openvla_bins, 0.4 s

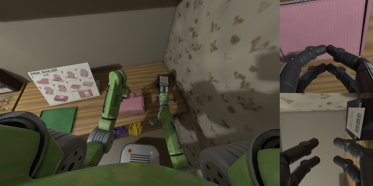R 178 -56 767, 7 -82 57, 0 57 82, 24, tips 19 -20 146, 18 20 147, -18 20 147, -18 -20 147. L -112 20 743, 1 39 92, -100 -5 3, 0, tips 19 6 146, 18 -7 146, -18 -6 145, -18 7 145. Base. Camera 784, 0 -54 -84

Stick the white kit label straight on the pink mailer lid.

128 129 124 129 128 128 47 128 128 128 128 128 128 128 128 128 128 128 128 128 130 125 129 128 128 0 128 128 128 128 128 128 128 128 128 128 128 128 145 116 120
